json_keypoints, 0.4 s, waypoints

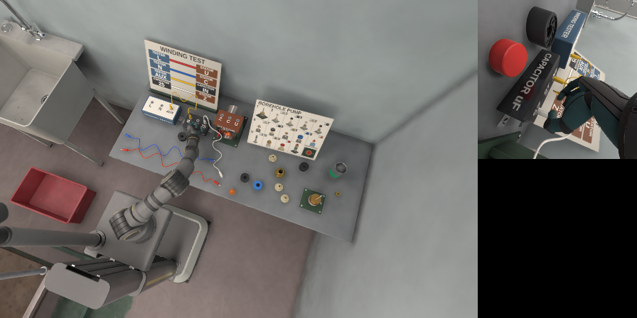R 658 -37 74, 82 -30 -48, 37 93 6, 14, tips 14 21 91, 14 58 92, 5 37 62. Base. Camera 127 -429 1416, 30 9 -95, 34 -94 2
{"arm": {"points": [558.9, -1.6, 131.9, 651.1, -53.3, 72.6, 663.9, -21.7, 74.8], "thumb": [14.4, 20.8, 90.7], "index": [14.3, 58.4, 91.5], "middle": [5.1, 36.9, 61.9]}, "base": [0.0, 0.0, 0.000]}

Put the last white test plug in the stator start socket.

{"arm": {"points": [549.2, 17.7, 172.5, 630.8, -42.8, 106.4, 648.9, -14.1, 111.4], "thumb": [14.5, 20.9, 90.7], "index": [14.3, 58.5, 91.6], "middle": [5.1, 36.9, 62.0]}, "base": [0.0, 0.3, 0.000]}
